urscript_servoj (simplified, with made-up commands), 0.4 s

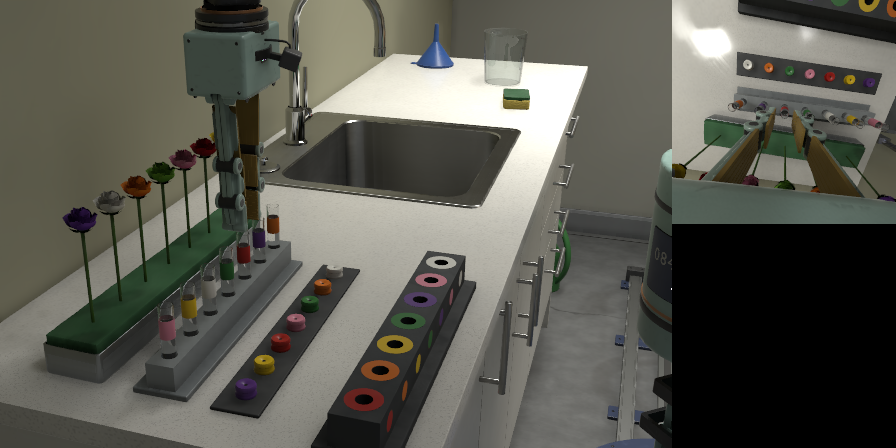R joints 0 42 84 0 54 40, 904 -3 142, -1 0 -100, 64 77 -1, 34. Torso joints 148. Base. Camera 1194 1057 562, -35 -86 -38, -93 37 0
servoj([0.0024, 0.7327, 1.4634, -0.0031, 0.9507, 0.6929])
rq_move(206)
set_torso([0.148])
set_base([0.000, 0.000, 0.0000])

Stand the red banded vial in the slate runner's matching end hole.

servoj([0.0002, 0.7615, 1.4818, -0.0032, 0.9034, 0.6951])
set_base([0.000, 0.000, 0.0004])
